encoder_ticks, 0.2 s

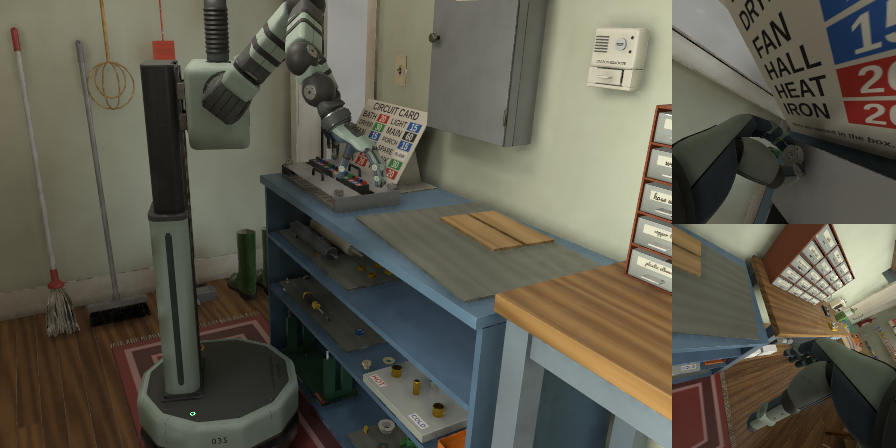R joints 140 5 -78 121 -50 3 -4, 343 -538 247, 0 0 -100, 77 -64 0, 81, tips 13 -10 103, 18 89 104, 3 90 105, -11 90 102. L joints 124 16 -5 103 36 1 55, 465 441 71, 0 -1 -100, -21 -98 1, 29, tips 12 -18 104, 20 -60 105, 5 -60 106, -8 -34 55. Torso joints 754. Base. Camera 75 -1700 566, 17 93 -33, 98 -18 1
3646,2107,1162,3421,1484,2083,2007,81,13,-10,103,18,89,104,3,90,105,-11,90,102,3458,2234,1992,3223,2457,2062,2671,29,12,-18,104,20,-60,105,5,-60,106,-8,-34,55,754,0,0,2048

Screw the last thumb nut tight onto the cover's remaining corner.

3647,2107,1161,3422,1484,2083,2007,81,13,-10,103,18,89,104,3,90,105,-11,90,102,3393,2214,2045,3083,2575,1832,2853,28,12,-19,104,20,-59,105,5,-60,106,-8,-34,55,754,0,0,2048
